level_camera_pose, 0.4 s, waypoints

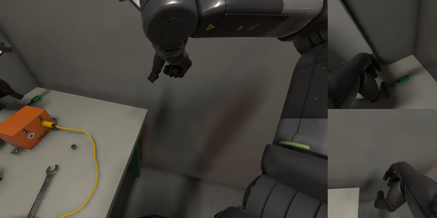R 10 203 338, -25 95 19, 60 0 80, 18, tips 17 24 106, 17 70 108, 6 44 74, -10 40 66, -22 39 59. L -539 370 379, 5 95 30, 99 0 -17, 17, tips 17 -25 106, 17 -69 108, 6 -43 74, -10 -40 66, -22 -39 60. Base. Head -33 36. Camera 430, 7 70 71, 99 -10 0
R502551334475595519560500580018t500500500i500500500m500500500r500500500l500500500 L365593345505595530599500483017t500500500i500500500m500500500r500500500l500500500 B500500500 E500500

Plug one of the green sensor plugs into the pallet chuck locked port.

R503551335475595519560500580018t500499500m500500499 L370606357504595531599500486017l501500500 E501500
